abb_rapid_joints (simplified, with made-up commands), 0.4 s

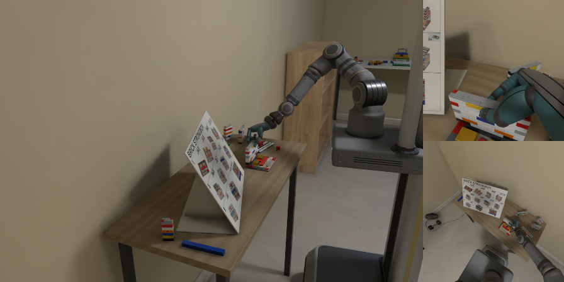R joints 62 60 53 122 -40 -12 27, 502 60 83, 9 69 -72, 99 -13 0, 5, tips 13 25 104, 13 49 105, 6 38 52. Torso joints 570. Base. Camera 225 1447 654, 29 -88 -37, -95 -30 -3
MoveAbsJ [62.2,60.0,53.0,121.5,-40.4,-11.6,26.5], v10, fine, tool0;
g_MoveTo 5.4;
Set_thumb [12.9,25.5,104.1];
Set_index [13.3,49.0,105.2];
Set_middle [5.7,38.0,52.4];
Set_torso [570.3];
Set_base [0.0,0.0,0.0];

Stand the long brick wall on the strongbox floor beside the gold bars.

MoveAbsJ [60.7,58.6,50.2,123.7,-38.3,-17.3,25.6], v30, fine, tool0;
g_MoveTo 0.0;
Set_thumb [14.4,36.1,101.1];
Set_index [14.8,39.0,102.1];
Set_middle [5.7,38.0,52.3];
Set_base [0.0,-0.2,0.0];
